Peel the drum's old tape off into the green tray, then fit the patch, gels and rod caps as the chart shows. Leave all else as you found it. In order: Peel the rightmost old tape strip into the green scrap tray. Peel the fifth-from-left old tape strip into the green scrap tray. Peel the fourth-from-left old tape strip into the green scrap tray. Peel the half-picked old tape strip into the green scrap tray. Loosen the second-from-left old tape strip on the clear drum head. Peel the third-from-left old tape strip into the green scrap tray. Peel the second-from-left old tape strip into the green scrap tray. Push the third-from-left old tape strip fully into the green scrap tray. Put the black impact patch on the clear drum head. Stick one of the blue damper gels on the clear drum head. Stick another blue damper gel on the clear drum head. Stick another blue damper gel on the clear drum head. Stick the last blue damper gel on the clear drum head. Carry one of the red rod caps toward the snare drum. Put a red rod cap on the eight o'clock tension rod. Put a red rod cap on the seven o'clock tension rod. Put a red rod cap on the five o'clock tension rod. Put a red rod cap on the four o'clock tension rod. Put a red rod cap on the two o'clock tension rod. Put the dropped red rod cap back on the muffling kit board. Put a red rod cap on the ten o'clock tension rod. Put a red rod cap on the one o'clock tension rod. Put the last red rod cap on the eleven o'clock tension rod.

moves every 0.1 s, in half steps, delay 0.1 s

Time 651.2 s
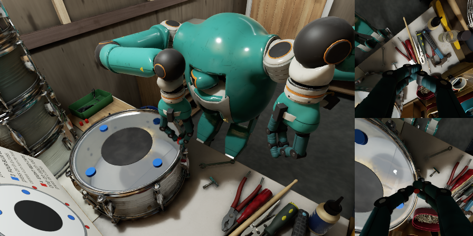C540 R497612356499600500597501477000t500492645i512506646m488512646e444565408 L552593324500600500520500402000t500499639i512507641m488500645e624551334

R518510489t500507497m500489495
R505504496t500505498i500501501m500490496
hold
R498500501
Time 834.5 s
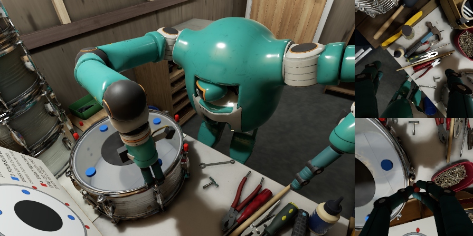C540 R478611322500600500556500417000t500492644i512513646m488504645e437562385 L570594308500600499402500482126t500575646i512426646m488426646e641548329

hold
hold
hold
R500502508498500499500
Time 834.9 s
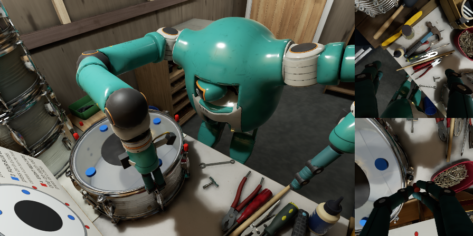C540 R478614321500600500557500418000t500492644i512513646m488504645e437563385 L570593308500600499402500482126t500575646i512426646m488426646e641548329

R502504516495500495500
R502504522492500494500
R503504520492500494500
R502506514495500497500
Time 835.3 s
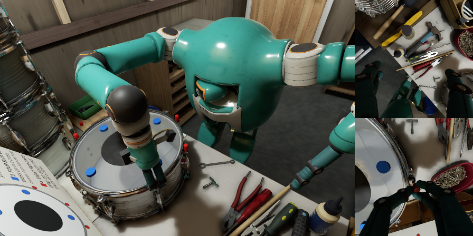C540 R478615324503600496556495418000t500492644i512513646m488504645e434564388 L570593308500600499402500482126t500575646i512426646m488426646e641548329

R502508506498500499500
R500508500e497498503
R500508500
R500506500
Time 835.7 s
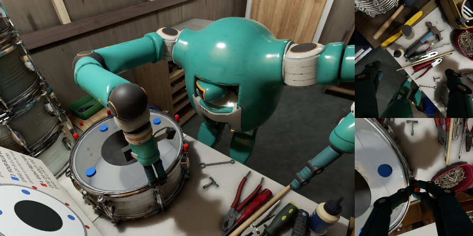C540 R479616326505600493556492418000t500492644i512513646m488504645e431565390 L570594308500600499402500482126t500575646i512426646m488426646e641548329

R500506500
hold
hold
hold
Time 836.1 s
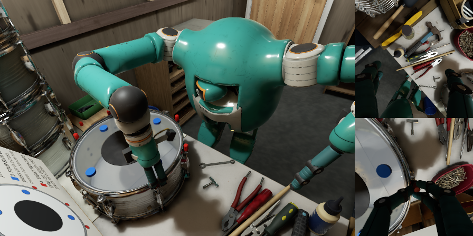C540 R479617326505600493556492418000t500492644i512513646m488504645e431565390 L570593308500600499402500482126t500575646i512426646m488426646e641548329

Rt500513494i500481491m500496499
Rt500514493i500483492m500494498
Rt500504498i500494498m500498499
Rt500499500i500501500m500501500
Rt500497500i500503500m500503500
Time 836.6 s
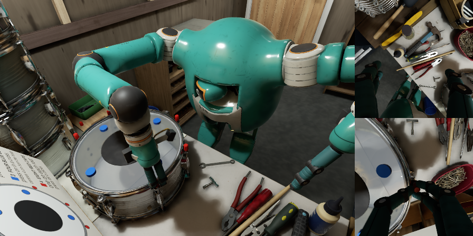C540 R479617326505600493556492418000t500492644i512512646m488503645e431565390 L570593308500600499402500482126t500575646i512426646m488426646e641548329

R500502500t500496500i500503500m500505500
Rt500495500i500504500m500506501
Rt500488501i500509500m500519502
Rt500486502i500510500m500521502
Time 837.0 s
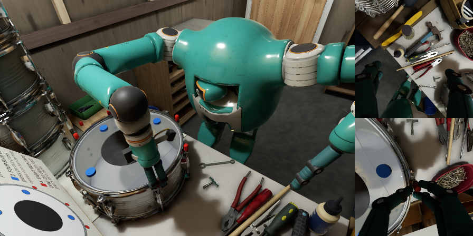C540 R479617326505600493556492418005t500489644i512517647m488505645e431565390 L570593308500600499402500482126t500575646i512426646m488426646e641548329

Rt500491501i500509499m500520501
Rt500497500i500504499m500510500
Ri500497500m500499500
Ri500494500m500495500
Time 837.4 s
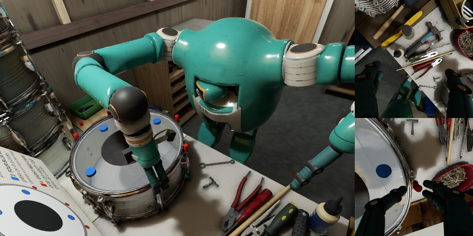C540 R479618326505600493556492418032t500477645i512527646m488526646e431565390 L570593308500600499402500482126t500575646i512426646m488426646e641548329

R500498500
R500488500505500503500
R501480498508500506500
R511476487508500506500
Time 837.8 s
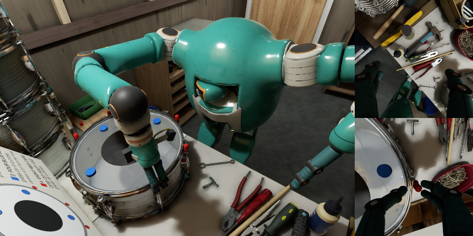C540 R479617326504600495556494418027t500478645i512522646m488522646e432565389 L570593308500600499402500482126t500575646i512426646m488426646e641548329

R517480479507500504500
R519488472505500503500
R517500472
R512508482
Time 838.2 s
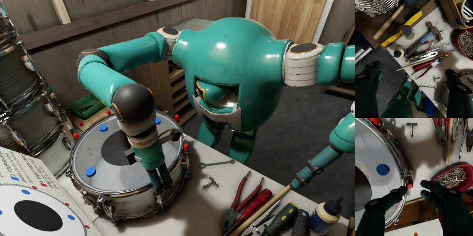C540 R482612322501600500557500418027t500478645i512522646m488521646e439562384 L570593308500600499402500482126t500575646i512426646m488426646e641548329

R504512493
R499514498
R500514500
R500514500
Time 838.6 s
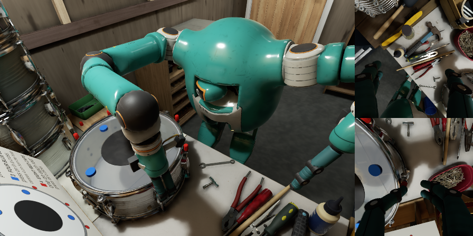C540 R483614319500600500557500418026t500478645i512522646m488521646e441563382 L570593308500600499402500482126t500575646i512426646m488426646e641548329

Rt500499501
hold
Rt500499502
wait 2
R500494500t500498502
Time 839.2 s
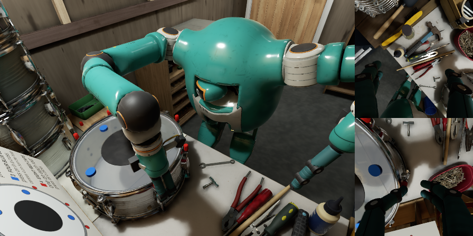C540 R483614319500600500557500418026t500479645i512521646m488521646e442563382 L571593309500600499402500482126t500575646i512426646m488426646e641548329

R497474503
R477458523
R454458550t500501499e448474545
R430476577500498500500e424484571
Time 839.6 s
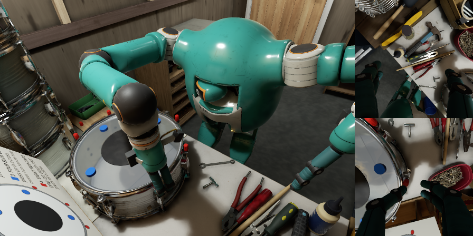C540 R481609321500600500557500418028t500477647i512521646m488521646e439561383 L571594308500600500402500482126t500575646i512426646m488426646e641548329

R415494592e413498590
R409504600e416502602
R409504600e424502610
R409504600e436500615
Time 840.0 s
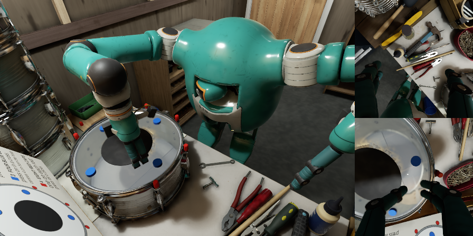C540 R464607340500600500557500418026t500478646i512521646m488521646e422559402 L570593308500600500402500482126t500575646i512426646m488426646e641548329

R409504600502498501500e448496620
R409500600
R411504599
R411504597
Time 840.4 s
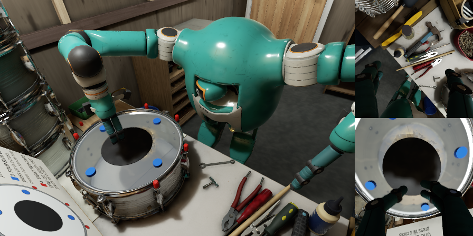C540 R444607362500600500558500418026t500478646i512521646m488521646e410558429 L570593308500600499402500482126t500575646i512426646m488426646e641548329

R409504598
R411504599500498500500
R411502599
R409502600
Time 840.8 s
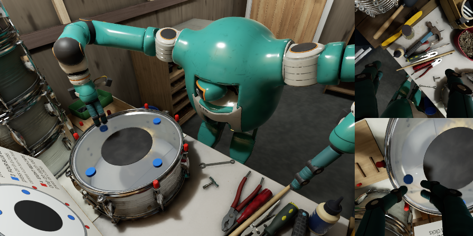C540 R422608387501600499558499419026t500478646i512521646m488521646e411554465 L570593308500600500402500482126t500575646i512426646m488426646e641548329

R411502597501500502500
R411502597
R411502597
R411502597502498501500e537482558
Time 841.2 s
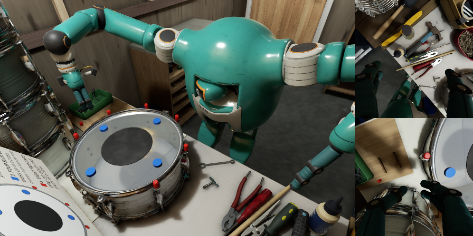C540 R405609406500600499558499419026t500478646i512521646m488521646e418548480 L570593308500600499402500482126t500575646i512426646m488426646e641548329

R411504597
R409518591
R411540583
R422574555
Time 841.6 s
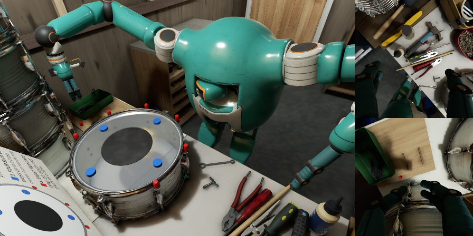C540 R385611427501600500559500419026t500478646i512521646m488521646e425545490 L570593308500600499402500482126t500575646i512426646m488426646e641548329

R435602528
R455610508501498502500
R471602500
R487578497
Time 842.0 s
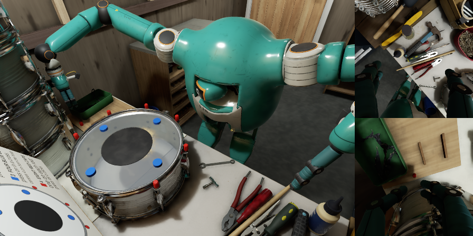C540 R370633436501600500560500420026t500478646i512521646m488521646e419550484 L570594308500600499402500482126t500575646i512426646m488426646e641548329

R498554499
R502528499
hold
hold
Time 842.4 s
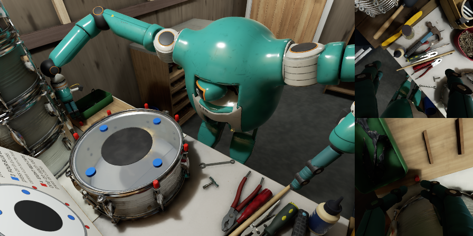C540 R369643436500600500560500420026t500478646i512521646m488521646e418552482 L570593308500600499402500482126t500575646i512426646m488426646e641548329

hold
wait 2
R500504500498496501500
R502508499499490502500
R506514500497482503500
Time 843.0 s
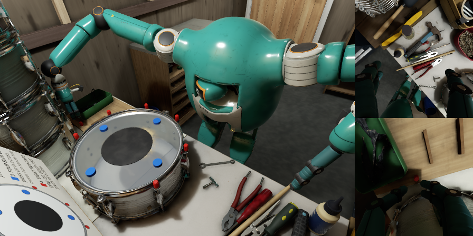C540 R369643435500600500561500421026t500478646i512521646m488521646e418551483 L570593308500600499402500482126t500575646i512426646m488426646e641548329

R508520500497476503500
R507520502497478503500
R504516501497482503500
R502514499497488503500
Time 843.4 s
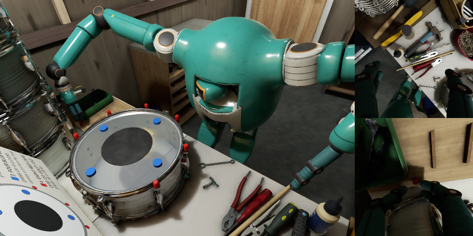C540 R371647436498600497572500431026t500478646i512521646m488521646e418551483 L570593308500600499402500482126t500575646i512426646m488426646e641548329

R502516499
R502518499500498500500
R501520502
R500520500
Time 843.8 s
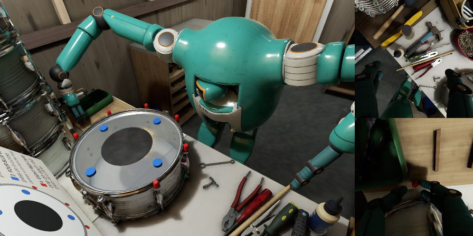C540 R371651435497600496576500435026t500478646i512521646m488521646e418552483 L570593308500600499402500482126t500575646i512426646m488426646e641548329

R500518500
R500510500
R500504500
hold
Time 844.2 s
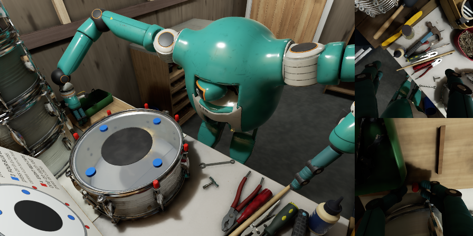C540 R371654436497600496576499435026t500478646i512521646m488521646e417553482 L570593308500600499402500482126t500575646i512426646m488426646e641548329

hold
Rt500505500i500497500m500496500
Ri500496500
R498500499t500505500m500495500
Rt500505500i500496501m500495500
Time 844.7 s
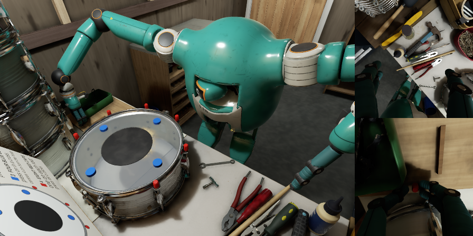C540 R371654436497600496576500435019t500482646i512519646m488518646e417553482 L570593308500600499402500482126t500575646i512426646m488426646e641548329

Rt500505500i500496500m500495500
Rt500505500i500496500m500495500
Rt500505500i500495500m500495500
Rt500505500i500495500m500495500
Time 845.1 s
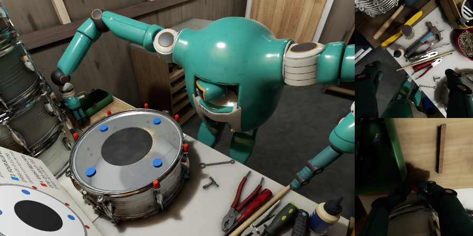C540 R371654435497600496576500435009t500488646i512515646m488513647e417553482 L570593308500600499402500482126t500575646i512426646m488426646e641548329

Rt500501500i500495500m500495500
Ri500500499m500494500
Rt500500499i500501499m500494499
Rt500506498i500497499m500498499
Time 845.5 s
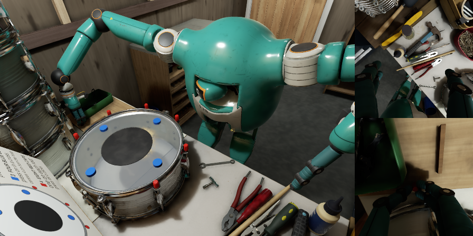C540 R371654435497600496576500435006t500488646i512513647m488509647e417553482 L570593308500600499402500482126t500575646i512426646m488426646e641548329

Rt500509496i500493498m500496497
Rt500509497i500492498
Rt500508497i500491497m500496498
hold
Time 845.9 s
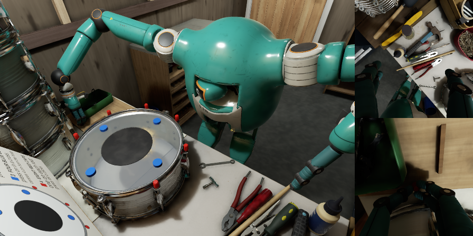C540 R371654435497600496576500435002t500491645i512513647m488507646e417553482 L570593308500600499402500482126t500575646i512426646m488426646e641548329

Ri500491497
hold
Rt500508497i500490497
hold
Ri500490496
Rt500508496
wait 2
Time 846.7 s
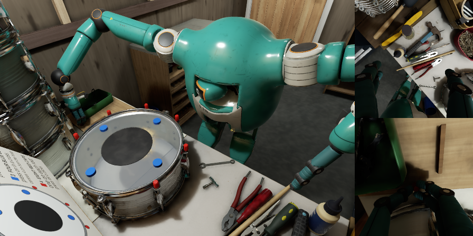C540 R371654435497600496576500435002t500491645i512512647m488507646e417553482 L570593308500600499402500482126t500575646i512426646m488426646e641548329

R500480500
R500458500
R504430501
R513406501
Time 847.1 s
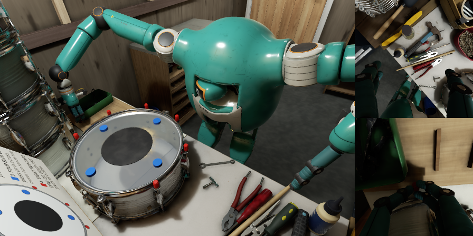C540 R371648435497600496576500435002t500491645i512512647m488507646e418552483 L570593308500600499402500482126t500575646i512426646m488426646e641548329

R527388501e536470542
R545382496t500509496i500489495m500496499
R555382489t500510496i500488495
R563390479
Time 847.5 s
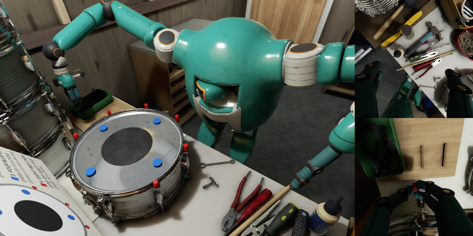C540 R380620434496600496576500435001t500491645i512512647m488506646e428543493 L570593308500600499402500482126t500575646i512426646m488426646e641548329

R568422444501496498500
R571458412503494497500
R572484391503494495500
R570496385503492495500
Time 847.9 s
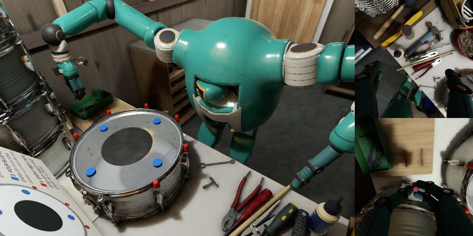C540 R393608421497600497578501437001t500491645i512512647m488506646e427543492 L570593308500600499402500482126t500575646i512426646m488426646e641548329

R568500384503492497500
R568502384501494498500
R568502384501494498500e452540393
R564500385501494498500e463532381
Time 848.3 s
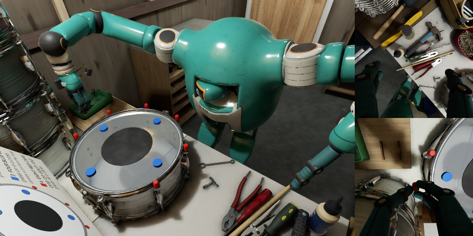C540 R408608395499600499581500441001t500491645i512512647m488506646e414552474 L570593308500600499402500482126t500575646i512426646m488426646e641548329

R551502378501494498500e475528372
R536506374501494498500e486530365
R514506372
R499508369
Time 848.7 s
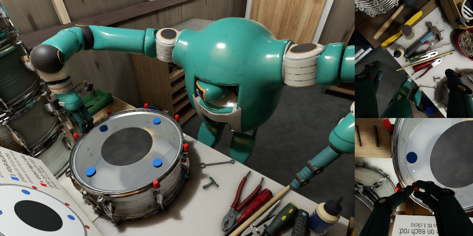C540 R417609368500600501584500445001t500491645i512512647m488506646e408558446 L570594308500600499402500482126t500575646i512426646m488426646e641548329

R489510377
R486512390498500501500i500487495m500497499
R485512415
R483512438498500501500
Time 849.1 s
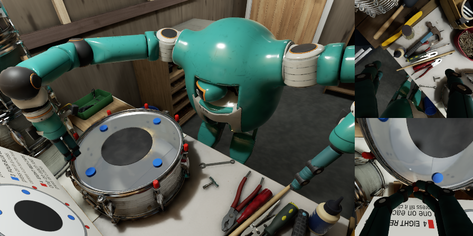C540 R415611342500600501583500445001t500491645i512512647m488506646e413564419 L570593308500600499402500482126t500575646i512426646m488426646e641548329

R478516458
R480518472
R488512487
hold
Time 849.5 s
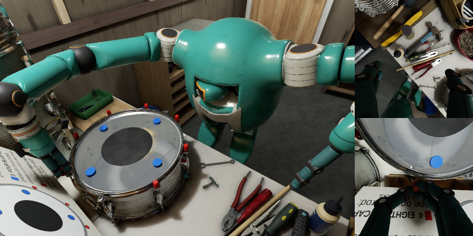C540 R411614334500600501583500445001t500491645i512512647m488506646e417566408 L570593308500600499402500482126t500575646i512426646m488426646e641548329

R500500500
hold
hold
R498500509497500497500
R497498518495500495500i500487494
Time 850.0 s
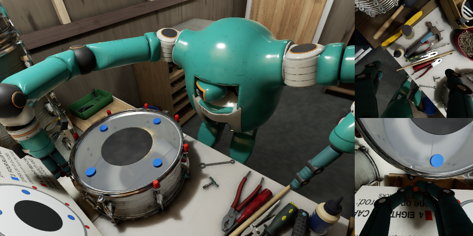C540 R411614334500600500583500445001t500491645i512512647m488506646e417566408 L570593308500600499402500482126t500575646i512426646m488426646e641548329

R495498520494500493500e485496529
R497502518496500493500
R499504511t500508497i500488495m500499500
R499508504499500498500t500506497i500490496
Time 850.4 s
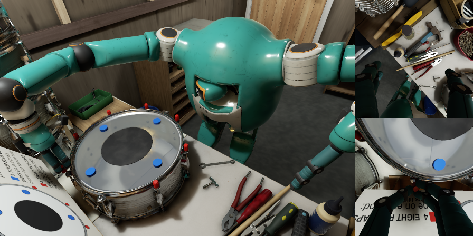C540 R411614337504600496583494445001t500491645i512512646m488506646e415566414 L570593308500600499402500482126t500575646i512426646m488426646e641548329

R500508500
R500508500t500507497
R500506500
R500506500
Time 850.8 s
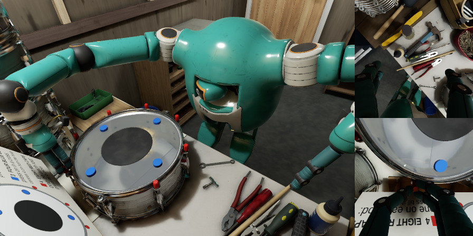C540 R411615338505600496583493445002t500490645i512512646m488506647e414567415 L570594308500600499402500482126t500575646i512426646m488426646e641548329

hold
hold
hold
R498500501
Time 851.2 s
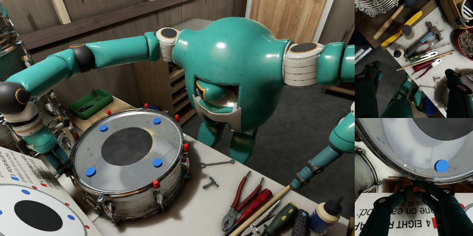C540 R411616338505600496583493445002t500490645i512512646m488506647e414567415 L570593308500600499402500482126t500575646i512426646m488426646e641548329

R499502502
hold
R500502500
hold
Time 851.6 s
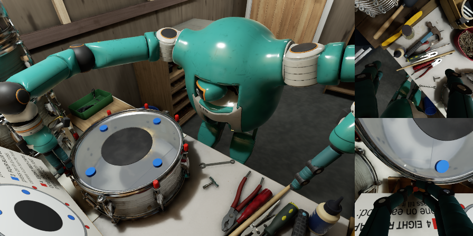C540 R411617338505600496583493445002t500490645i512512646m488506647e414567415 L570593308500600499402500482126t500575646i512426646m488426646e641548329

hold
hold
Rt500512495i500487494m500495498
Ri500488495
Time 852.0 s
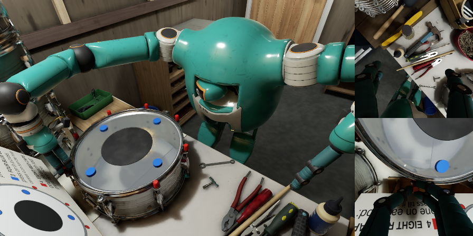C540 R411617338505600496583493445002t500490645i512512646m488506647e414567415 L570593308500600499402500482126t500575646i512426646m488426646e641548329

Rt500504498i500496498m500498499
Rt500498500i500501500m500501500
Rt500497500i500502500m500503500
Rt500496500i500503500m500504500
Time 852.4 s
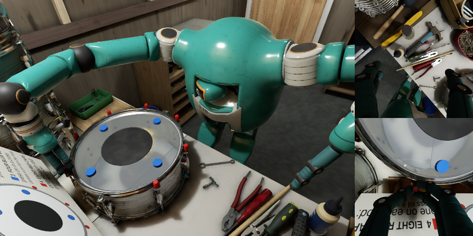C540 R411617338505600496583493445004t500489646i512514647m488507646e414567415 L570593308500600499402500482126t500575646i512426646m488426646e641548329

Rt500496500i500504500m500505500
Rt500490500i500510499m500515500
Ri500511499m500517500
Ri500510499m500516500
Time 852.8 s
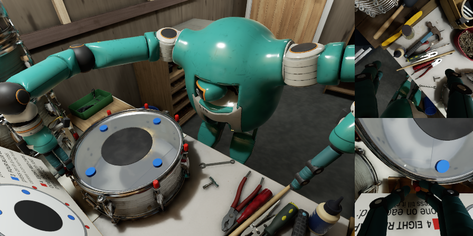C540 R411617338505600496583493445019t500482646i512520646m488515646e414567415 L570593308500600499402500482126t500575646i512426646m488426646e641548329

Ri500501500m500505500
Ri500496501m500498501
hold
R500498500m500497500
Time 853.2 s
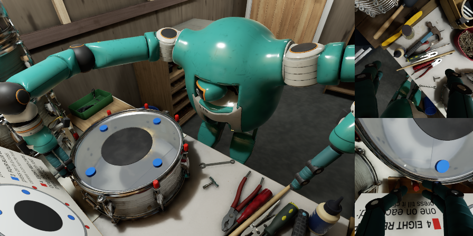C540 R411617338505600496583493445028t500478645i512523647m488523647e414567415 L570593308500600499402500482126t500575646i512426646m488426646e641548329

R500486500504500505500i500498500
R505474496507500509500
R523478485506500507500
R537490475503500503500
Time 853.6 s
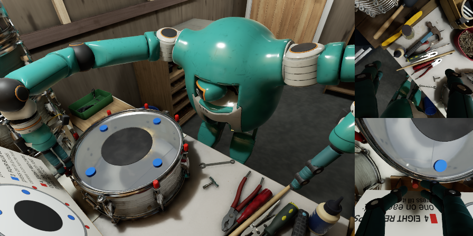C540 R411613337501600499583498445026t500478645i512521647m488521646e415565413 L570593308500600499402500482126t500575646i512426646m488426646e641548329

R528502480
R514510490
R503516497
R502518499
